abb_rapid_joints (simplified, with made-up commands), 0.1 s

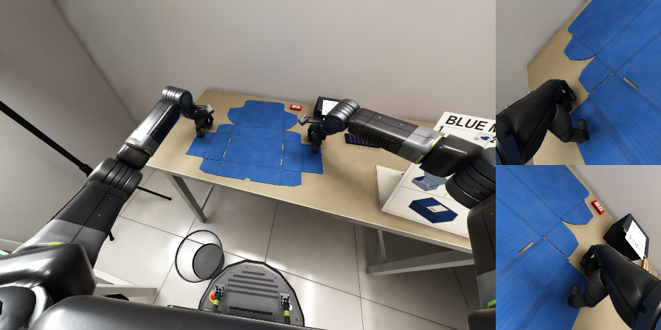R joints 87 36 -92 78 64 -60 46, 625 -189 803, -14 -1 -99, 99 6 -14, 27, tips 16 18 106, 17 76 108, 6 44 75, -10 40 66, -21 39 60. L joints 64 29 -40 63 46 -74 5, 659 265 804, -14 3 -99, -97 21 14, 27, tips 17 -18 106, 16 -76 107, 6 -44 74, -10 -40 66, -21 -39 60. Torso joints 227. Base. Head 7 47. Camera 124 10 1306, 60 8 -80, 12 -99 -1
T_ROB_R: MoveAbsJ [87.3,35.5,-92.5,77.8,63.9,-59.7,46.3], v10, fine, tool0;
T_ROB_R: g_MoveTo 26.9;
T_ROB_R: Set_thumb [16.0,17.7,106.5];
T_ROB_R: Set_index [16.5,75.8,107.9];
T_ROB_R: Set_middle [6.0,43.6,74.6];
T_ROB_R: Set_ring [-9.8,40.1,66.0];
T_ROB_R: Set_little [-21.5,39.2,59.7];
T_ROB_L: MoveAbsJ [63.5,28.5,-39.5,63.3,46.5,-74.0,4.9], v10, fine, tool0;
T_ROB_L: g_MoveTo 27.2;
T_ROB_L: Set_thumb [16.7,-17.8,106.3];
T_ROB_L: Set_index [16.2,-76.4,107.3];
T_ROB_L: Set_middle [6.0,-43.7,74.3];
T_ROB_L: Set_ring [-9.7,-40.3,66.3];
T_ROB_L: Set_little [-21.3,-39.2,59.7];
Set_torso [227.1];
Set_base [0.0,0.0,0.0];
Set_head [6.7,46.8];

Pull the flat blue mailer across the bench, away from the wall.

T_ROB_R: MoveAbsJ [86.6,35.4,-92.6,77.7,63.2,-59.1,46.7], v50, fine, tool0;
T_ROB_R: Set_thumb [16.0,18.4,106.0];
T_ROB_R: Set_index [16.5,76.0,107.9];
T_ROB_R: Set_middle [5.3,43.6,74.0];
T_ROB_R: Set_ring [-9.9,40.1,66.3];
T_ROB_R: Set_little [-21.3,39.3,59.6];
T_ROB_L: MoveAbsJ [62.7,28.6,-39.5,63.7,46.3,-73.4,5.2], v50, fine, tool0;
T_ROB_L: g_MoveTo 27.6;
T_ROB_L: Set_thumb [15.9,-17.0,106.9];
T_ROB_L: Set_index [16.1,-76.3,107.1];
T_ROB_L: Set_middle [6.0,-43.7,74.7];
T_ROB_L: Set_ring [-9.8,-40.4,66.6];
T_ROB_L: Set_little [-21.0,-38.9,59.8];
Set_base [-0.2,0.0,0.0];
